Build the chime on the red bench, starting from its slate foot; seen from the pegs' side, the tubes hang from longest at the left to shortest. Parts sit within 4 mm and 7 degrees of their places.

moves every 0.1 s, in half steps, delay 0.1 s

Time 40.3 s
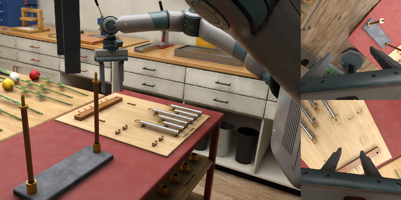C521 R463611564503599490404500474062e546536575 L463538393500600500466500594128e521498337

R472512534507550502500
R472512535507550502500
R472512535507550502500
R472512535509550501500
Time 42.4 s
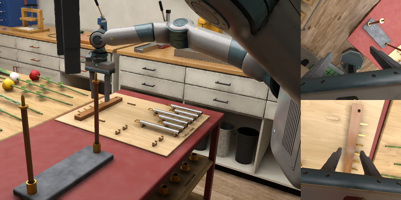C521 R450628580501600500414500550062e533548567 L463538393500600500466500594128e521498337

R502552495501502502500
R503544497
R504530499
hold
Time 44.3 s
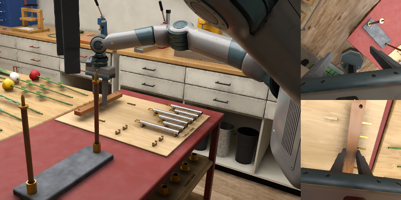C521 R449627579499600500413499549034e534547568 L462538393500600500466500594128e521498337

R501392449500466500500
R500410436500458500500
R498420430500452500500
R498428429500452500500
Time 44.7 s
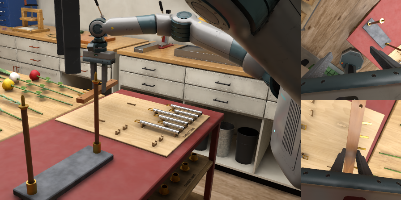C521 R449613572499600500406499533034e535540567 L463538393500600500466500594128e521498337

R498430429500450500500
R499430426500450500500
R500430428500450500500
R500430428500450500500e481462466
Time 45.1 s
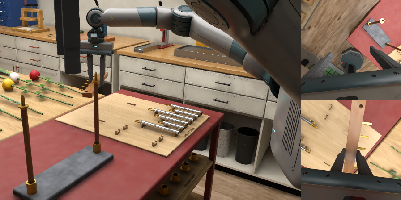C521 R448602561499600500400499505034e535534564 L462538393500600500466500594128e521498337

R498430429499452498500
R498432429500452500500
R500432428500450500500
R500434428500450500500
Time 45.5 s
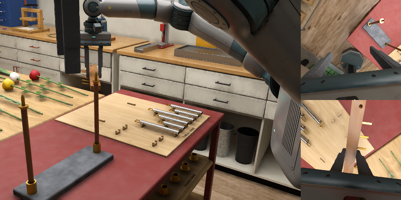C521 R448591549500600500403500477034e533528560 L462538393500600500466500594128e521498337

R500434428500450500500
R498436429500452500500
R498438429500452500500
R498442429500452500500
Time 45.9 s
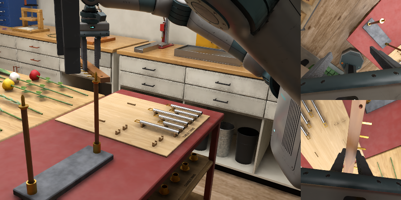C521 R447581538500600500413500450034e531523555 L462538393500600500466500594128e521498337

R500444428500450500500
R500448428500450500500
R500450428500450500500
R498452430500450500500
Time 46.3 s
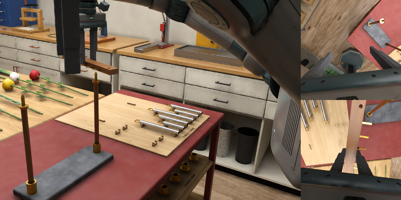C521 R446571524500600500433500426034e528518547 L462538393500600500466500594128e521498337

R498454429500452500500
R498456430500452500500
R500460428500452500500
R500462430500450500500
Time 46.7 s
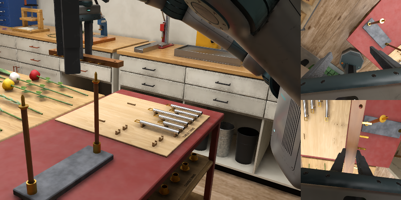C521 R445564513500600500457500410034e525516539 L462538393500600500466500594128e521498337

R500466430498450501500
R498468429498450501500
R498470430500452500500
R498474429500450500500
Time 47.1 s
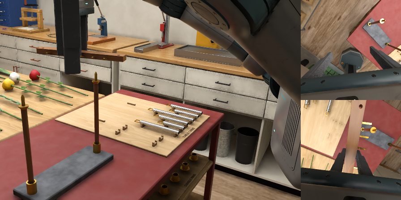C521 R445559502500600499484500401034e522514531 L462538393500600500466500594128e521498337

R500476430500450500500
R500480430500450500500
R500482430500452500500
R498486430500452500500
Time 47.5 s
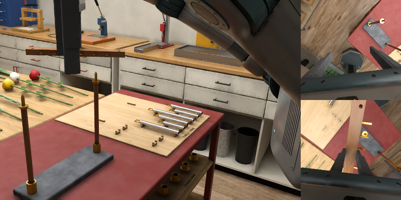C521 R444556490501600500512500401034e519513523 L462538393500600500466500594128e521498337

R498490430501452502500
R498494430501450502500
R499496432500450500500
R501498432498450501500
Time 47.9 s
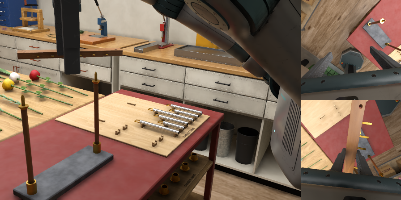C521 R443555480500600500536500407034e517513516 L462538393500600500466500594128e521498337

R500502430498450501500
R500506430500450500500
R499508432500452500500
R500510434500454500500
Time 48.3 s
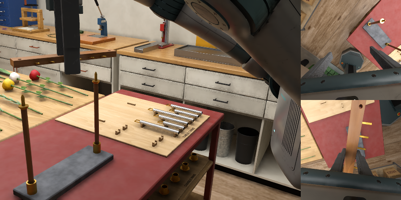C521 R443555468501600500561500421034e515514508 L462538393500600500466500594128e521498337

R498514437500454500500
R501518442500458500500
R501522449498462501500
R502528463499472503500
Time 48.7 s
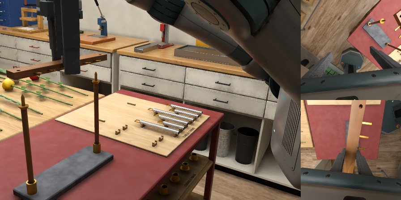C521 R442558458501600500579499439034e513516499 L462538393500600501466500594128e521498337

R503530478e492514490
R504522492500492500500e496510495
R504512499
hold
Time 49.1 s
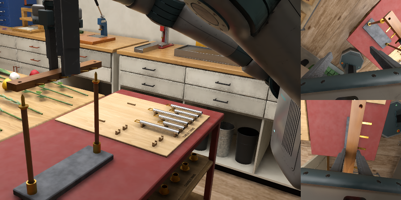C521 R442563454500600500585500447034e512517498 L462538393500600501466500594128e521498337

hold
hold
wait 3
R506496504
hold
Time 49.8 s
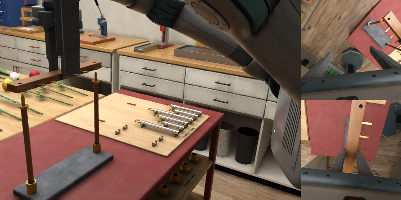C521 R442563454501600500585500447034e512518498 L462538393500600501466500594128e521498337

hold
R505498502
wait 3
R505502502
R507504502
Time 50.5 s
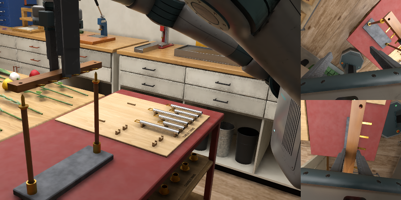C521 R442563454501600500585500447034e512517498 L462538393500600501466500594128e521498337

R507506502499500503500
R507508502
R505508502
R505510502
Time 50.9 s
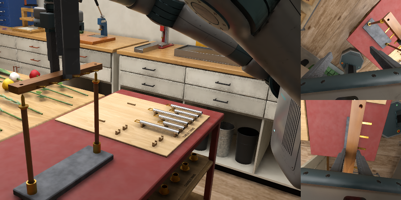C521 R442564454500600500585500448034e512518500 L462538393500600501466500594128e521498337

R505512502
R504512501
R503512501
R503510501
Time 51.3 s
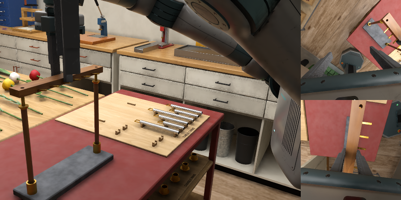C521 R443567454500600500585500447034e512518502 L462538393500600501466500594128e521498337

R503510503
R505510502
R505512502
R504512501
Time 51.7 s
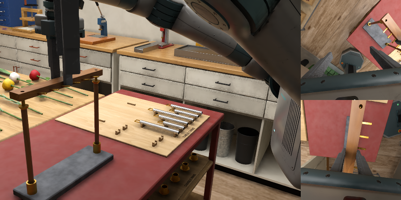C521 R443569454500600500585500447034e511519503 L462538393500600501466500594128e521498337

R503512501
R503510501
R503510503
R503510503
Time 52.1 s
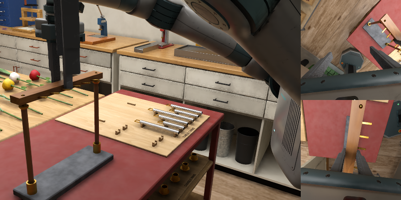C521 R443571454500600500585500447034e511521504 L462538393500600501466500594128e521498337

hold
R504504501
hold
hold
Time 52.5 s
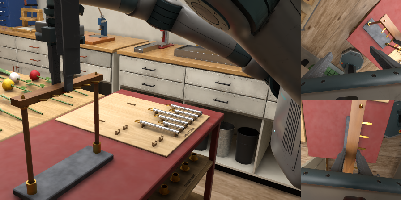C521 R443573454500600500585500447034e511521504 L462538393500600501466500594128e521498337

R503500501
hold
R503500501498500501526
R503500501
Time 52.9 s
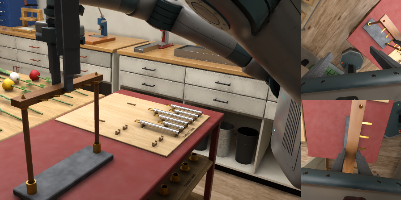C521 R443573454500600500585500447034e511521504 L462538393500600501466500594128e521498337

hold
hold
R503486503
R503466503
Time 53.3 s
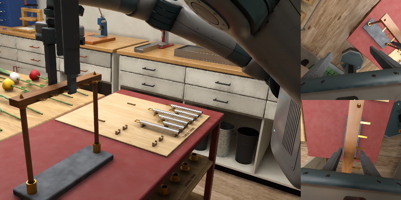C521 R443573454500600500585500448060e511521504 L462538393500600501466500594128e521498337

R510436503500498500500
R518408502500496500500
R538408510498488501500
R566438519495476504500
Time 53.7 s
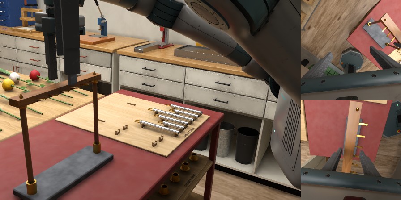C521 R443565454500600499586500448060e512518502 L462538393500600500466500594128e521498337

R591472533493466505478
R606500547491460503500
R612514557488456502500e542510646
R612528564488452502500
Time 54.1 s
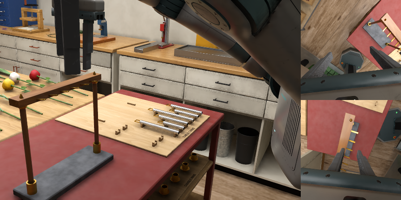C521 R455558458498600496593501463038e517513517 L463538393500600501466499594128e521498337

R610536569487450500500
R606546575487450498500
R599554579487450498500
R594560585487450498500
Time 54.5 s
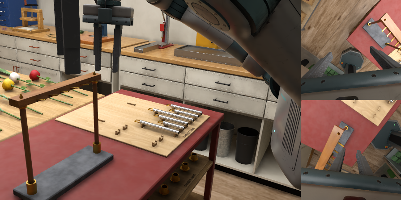C521 R474564471498599488600501493038e527520547 L463538393500600501466500594128e521498337

R591566588486450497500
R588570592488450496500e561576610
R587574594487450494500e567576603
R583578595489450493500
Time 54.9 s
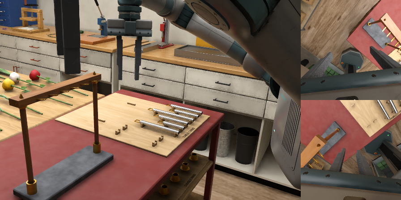C521 R487573483502598482598501517038e534529562 L462538393500600500466500594128e521498337

R580580597489452493500
R576580598489452493500
R574582599489452493500
R572584599491454493500
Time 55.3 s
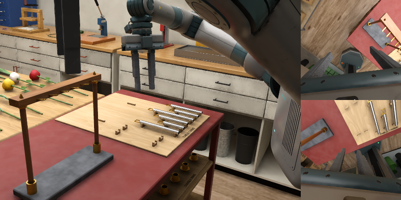C521 R501588501512596477588500547038e550545580 L462538393500600500466500594128e521498337

R568584601491454493500e577560555
R566586602493454492500
R564586602493454492500
R563588603495454491500
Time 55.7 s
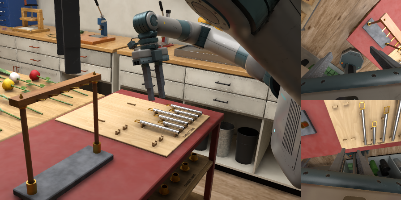C521 R512602518522594476573500568038e563555589 L463538393500600500466500594128e521498337

R559588600495456491500
R555588582495464493500
R550584561498472494500
R539572533499482496500
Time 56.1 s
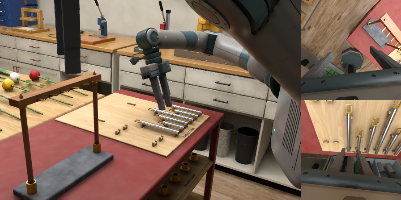C521 R521617534532592478555501583038e573562593 L463538393500600500466500594128e521498337

R530554513501490497500
R518532502
hold
hold
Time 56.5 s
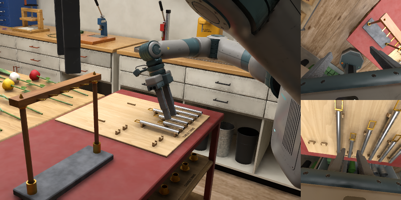C521 R526626537534592480550500587038e575564594 L462538393500600500466500594128e521498337

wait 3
R501498497
R500498494
hold
R500496494
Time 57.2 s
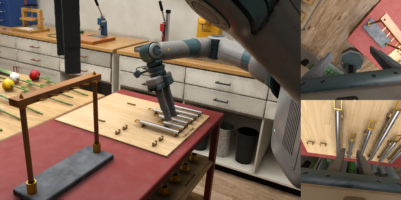C521 R526627537534592480550500586038e575564594 L463538393500600500466500594128e521498337

Re491492499
hold
R501498497
hold
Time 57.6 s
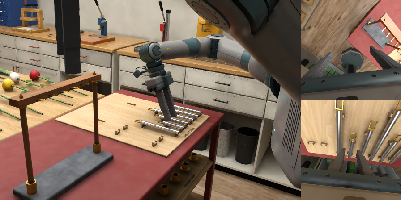C521 R525626536534592481550500587038e575564594 L462538393500600500466500594128e521498337

R503500497
R507510495
R512524493
R518536491
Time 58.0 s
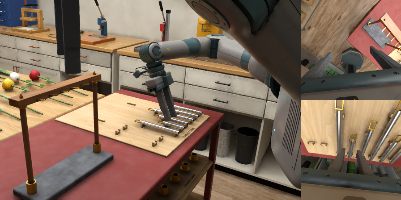C521 R526627536534592480550500587038e575564594 L462538393500600500466500594128e521498337

R519542489
R517540489
R514530491499500503500
R509518495
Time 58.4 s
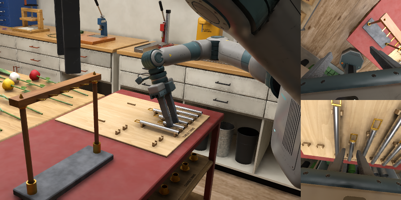C521 R528634535534592480550500586038e576566595 L463538393500600500466500594128e521498337

hold
R503500497
R503498497500500500462
hold
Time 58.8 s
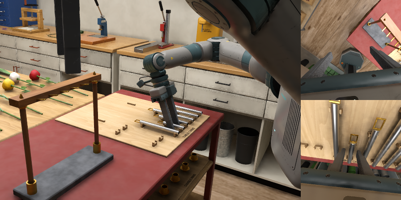C521 R529636534534592480550501587038e577567595 L463538393500600500466500594128e521498337

hold
hold
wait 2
R501476497
R501454497
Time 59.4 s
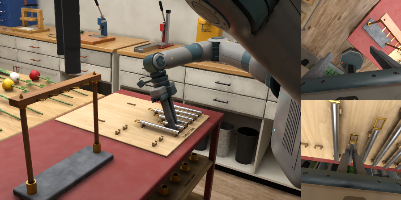C521 R529636534534592480550500587014e577566595 L463538393500600500466500594128e521498337

R495420493503500503500
R488398483505500507500
R469402460511500517500e461462486
R448420438516500528500
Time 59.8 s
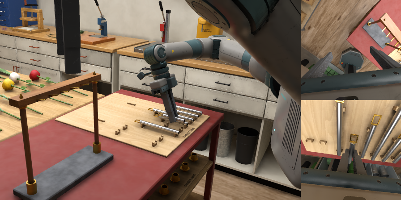C521 R528626534532593481550500586014e577564595 L463538393500600500466500594128e521498337

R434440422522500537500
R426452414525500540500
R424458413526500542500
R425460414524500544500
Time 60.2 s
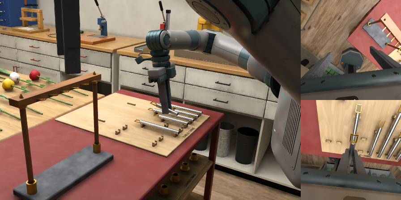C521 R518614523515599492550499586014e565558590 L462538393500600500466500594128e521498337

R425460416524500544500e402456440
R428460418524500544500
R428460419524502544500
R430458419524502544500
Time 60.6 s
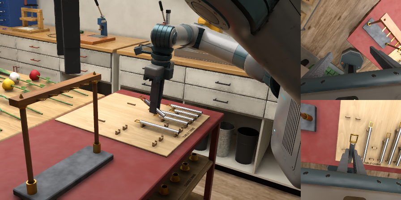C521 R506608509491599507551499586014e549551580 L462538393500600500466500594128e521498337

R431460421524500544500
R432458424524500544500e412442398
R435458426524500544500e425418391
R438458429524500544500e437400384
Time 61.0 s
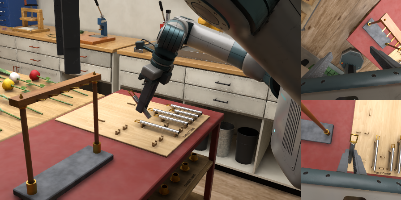C521 R492601495464591522551499586014e530539561 L462538393500600500466500594128e521498337

R441458430526500544500e446390373
R442460434526500544500e456390365
R445460437526500544500e465392355
R447460442526500544500e474402352
